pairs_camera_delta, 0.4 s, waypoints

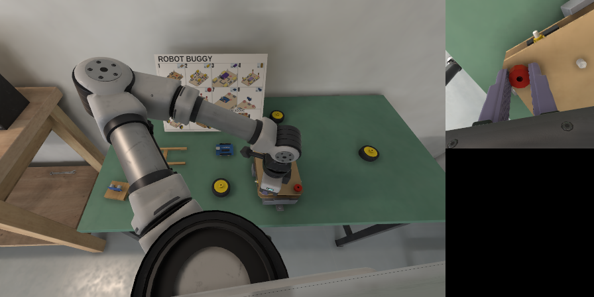R 136 121 595, 0 58 81, 30 -77 56, 21. Base. Head -7 54. Camera 634, 0 -58 -81

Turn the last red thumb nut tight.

position x=+0 y=+1 z=+1 rotation rx=+0.0 ry=+28.9 rz=+40.2 grip=-10 | base forward=+0 left=+0 turn_left=+0.0
